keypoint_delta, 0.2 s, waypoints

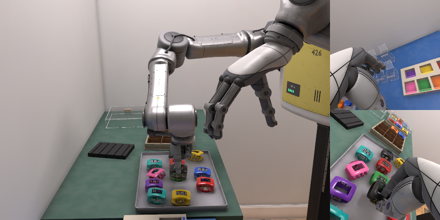R 33 481 938, -1 100 0, 10 0 100, 0, tips 17 38 134, 18 61 135, 7 49 68, -12 46 60. L 134 201 564, 0 100 0, 94 0 34, 104, tips 9 10 133, 25 -112 135, 7 -113 135, -11 -113 131. Base. Camera 566, -1 29 96, 100 2 0

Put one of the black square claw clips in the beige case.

R485492595500500504500500495t501511497i502489496m500500500r500500500 L499500501500500500500500499 B500501500
